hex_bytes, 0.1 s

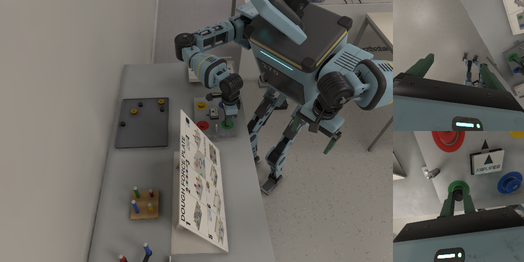R 132 954 842, 1 100 0, -11 0 99, 20. L 357 719 556, 0 100 0, -66 0 75, 110. Base. Camera 1006, -1 77 63, 100 1 0

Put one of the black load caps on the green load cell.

800800805800800800B4D800800800800800800000800800800
